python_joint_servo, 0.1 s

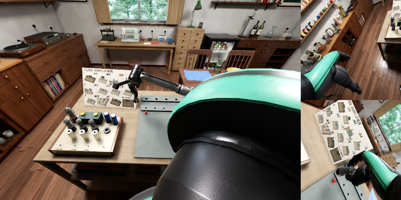R joints 16 59 -15 106 28 -79 40, 487 -438 223, -6 -20 -98, 93 -38 2, 21, tips 15 28 124, 23 63 125, 7 65 125, -10 43 56, -22 42 51. L joints 10 62 46 127 78 -116 17, 311 413 494, 0 0 -100, -100 0 0, 96, tips 15 12 123, 21 -106 124, 4 -106 125, -13 -107 122, -28 -104 102. Torso joints 373. Base. Head -50 40. Camera 64 -65 660, 47 -58 -66, -77 -64 2
right.servo_j([0.282, 1.032, -0.261, 1.845, 0.486, -1.372, 0.698])
right.gripper.move(0.021)
right.move_thumb(0.015, 0.028, 0.124)
right.move_index(0.023, 0.063, 0.125)
right.move_middle(0.007, 0.065, 0.125)
right.move_ring(-0.010, 0.043, 0.056)
right.move_little(-0.022, 0.042, 0.051)
left.servo_j([0.167, 1.082, 0.809, 2.223, 1.361, -2.017, 0.298])
left.gripper.move(0.096)
left.move_thumb(0.015, 0.012, 0.123)
left.move_index(0.021, -0.106, 0.124)
left.move_middle(0.004, -0.106, 0.125)
left.move_ring(-0.013, -0.107, 0.122)
left.move_little(-0.028, -0.104, 0.102)
torso.move(0.373)
base.move(0.000, 0.000, 0.000)
head.move(-0.876, 0.706)

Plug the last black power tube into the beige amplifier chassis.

right.servo_j([0.383, 0.932, -0.343, 1.930, 0.395, -1.576, 0.803])
right.gripper.move(0.006)
right.move_thumb(0.018, 0.062, 0.109)
right.move_index(0.021, 0.046, 0.118)
right.move_middle(0.005, 0.047, 0.117)
right.move_ring(-0.010, 0.044, 0.056)
right.move_little(-0.021, 0.041, 0.051)
